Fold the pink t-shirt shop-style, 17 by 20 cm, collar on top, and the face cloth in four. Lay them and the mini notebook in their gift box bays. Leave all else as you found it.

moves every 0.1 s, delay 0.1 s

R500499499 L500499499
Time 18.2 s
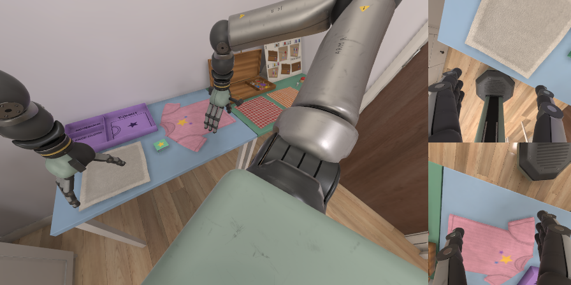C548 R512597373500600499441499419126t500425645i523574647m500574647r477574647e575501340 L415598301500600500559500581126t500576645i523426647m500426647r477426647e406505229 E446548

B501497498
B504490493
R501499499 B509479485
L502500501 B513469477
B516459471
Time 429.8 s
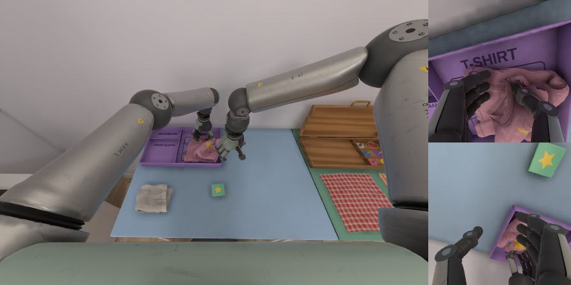C552 R523633342500599514409506459061t500460645i523538646m500539647r477538646e583522314 L488657383491600501594509468035t500529645i523477647m500476647r477478647e466554318 E500552

L501499498t500495500i500506500m500505500r500506500
L500499498500500499500t500495500i500506500m500505500r500506500
L501500498500500499500t500495500i500506500m500505500r500506500
L501500498500500499500t500495500i500506500m500505500r500506500
L501499498500500499500t500495500i500506500m500505500r500506500
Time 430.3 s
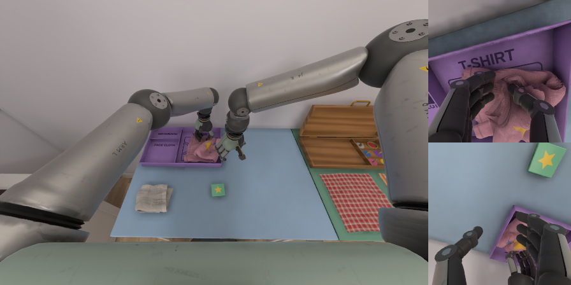C552 R523633342500599514409506459061t500460645i523538646m500539647r477538646e583522314 L489657383492600502594508468023t500523645i523485647m500482647r477485647e465553318 E500552

L500499498500500499500t500495500i500506500m500505500r500506500
L499499498500500499500t500495500i500506500m500505500r500506500
L500500498500500499500t500495500i500506500m500505500r500506500
Lt500495500i500506500m500506500r500506500
Lt500495500i500506500m500506500r500506500
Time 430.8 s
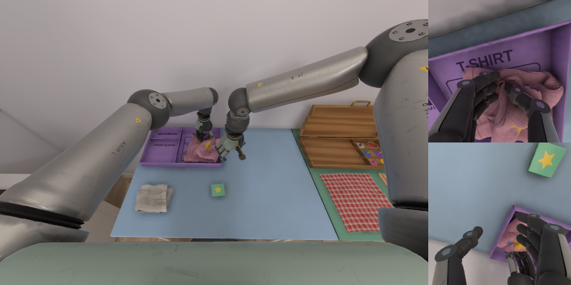C552 R523633342500599514409506459061t500460645i523538646m500539647r477538646e583522314 L489657383494600502594506468009t500517645i523493647m500489647r477494647e464554318 E500552

Lt500495500i500507499m500506500r500506499
L499499497t500495500i500505499m500506499
Lt500494500m500506499
Lt500494500m500507500
Lt500493499m500506499
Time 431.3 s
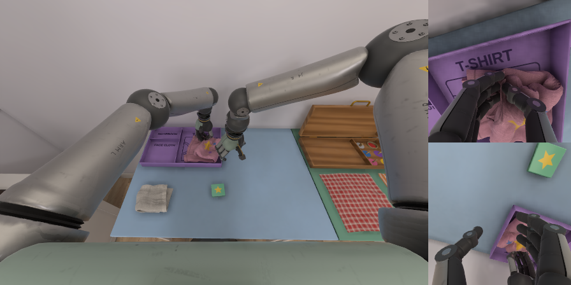C552 R523633342500599514409506459061t500460645i523538646m500539647r477538646e583522314 L489657383494600502594506468000t500512646i523499647m500494648r477499647e464553318 E500552

Lt500497499m500503499
Lt500487494i500506498m500509496r500506498
Lt500478488i500511495m500514493r500511495
Lt500472483i500514493m500518491r500514493
hold
Lt500476485i500505496
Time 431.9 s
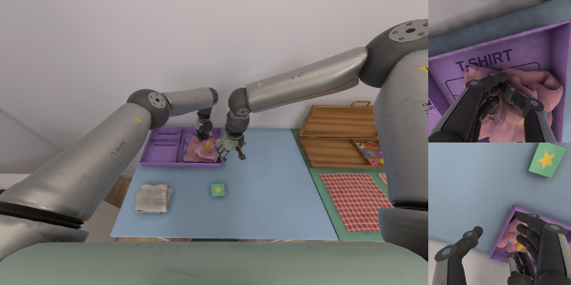C552 R523633342500599514409506459061t500460645i523538646m500539647r477538646e583522314 L489657383494600502594506468000t500505643i523510642m500491649r477507643e464553318 E500552

Lt500484491i500501499
Lr500502499
L499499498
hold
Lt500485490m500523489
hold
Lm500524489
hold
L498498498500499498500
L497495498500498497500
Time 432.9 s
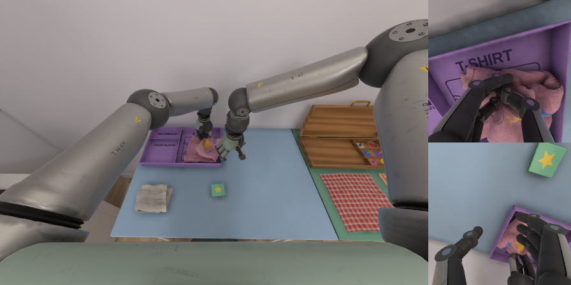C552 R523633342500599514409506459061t500460645i523538646m500539647r477538646e583522314 L489657383494600502594506468000t500499641i523513640m500490650r477511641e464553318 E500552

L496493497500498496500
L496492496500498494500
L494491497500497493500
L493491497500496493500
L493492496500496492500
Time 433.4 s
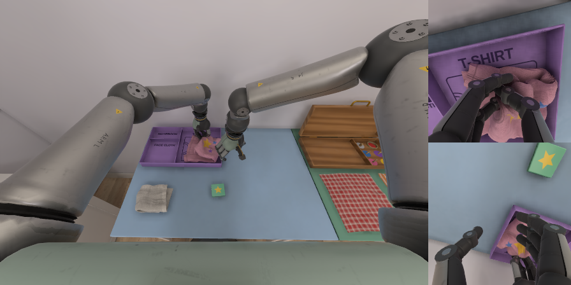C552 R523633342500599514409506459061t500460645i523538646m500539647r477538646e583522314 L488653382504600502596497473000t500499641i523513640m500490650r477512641e450548320 E500552

L492492496499496492500
L491492497499496493500
L491494497499496493500
L492495497500497494500
L494496497500498495500
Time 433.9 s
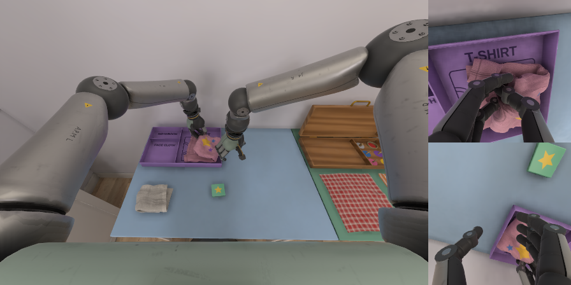C552 R523633342500599514409506459061t500460645i523538646m500539647r477538646e583522314 L484650381517599502597483480000t500499641i523513640m500490650r477512641e436547320 E500552

L497497497
hold
hold
L500499499
hold
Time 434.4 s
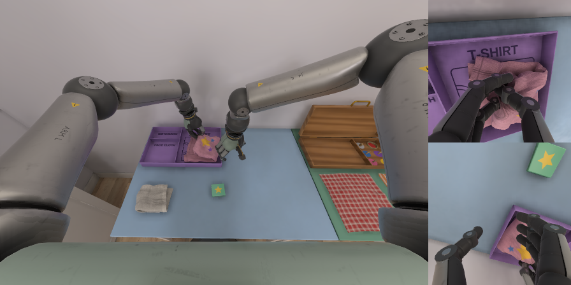C552 R523633342500599514409506459061t500460645i523538646m500539647r477538646e583522314 L483649381520598502596480481000t500499641i523513640m500490650r477512641e433546319 E500552

hold
L500499499
hold
L500500499
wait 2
L498497498500499498500
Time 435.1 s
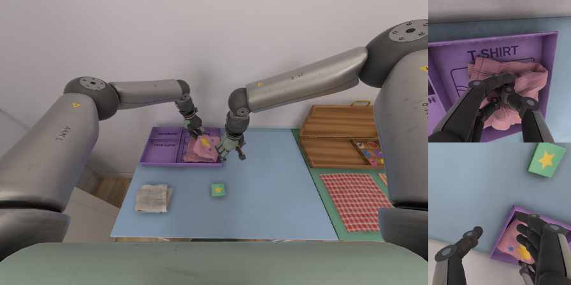C552 R523633342500599514409506459061t500460645i523538646m500539647r477538646e583522314 L483650381520598502596480481000t500499641i523513640m500490650r477512641e434547319 E500552

L495496497499498496500
L492495497499497495500
L490494497499496494500
L489495496499496493500
L487496496498496492500
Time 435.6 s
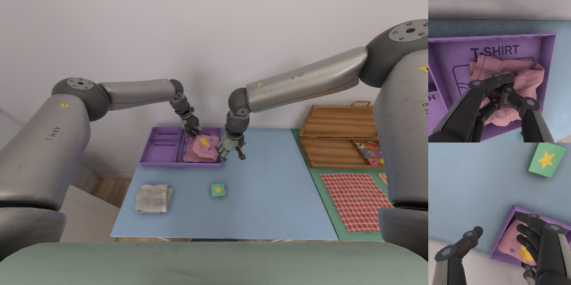C552 R523633342500599514409506459061t500460645i523538646m500539647r477538646e584522314 L479648380528596502595472486000t500499641i523513640m500490650r477512641e424547318 E500552

L486497496498495493500
L486498496497495495500
L488499495497496496500
L489499496498496496500
L491500497498497497500
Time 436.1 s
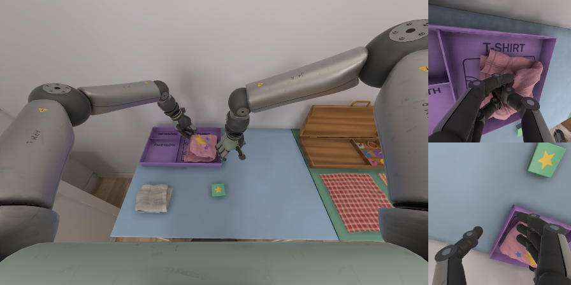C552 R523633342500599514409506459061t500460645i523538646m500539647r477538646e584522314 L473647379537593500593463495000t500499641i523513640m500490650r477512641e416548315 E500552

L493499498498498498500
L496499498
hold
hold
hold
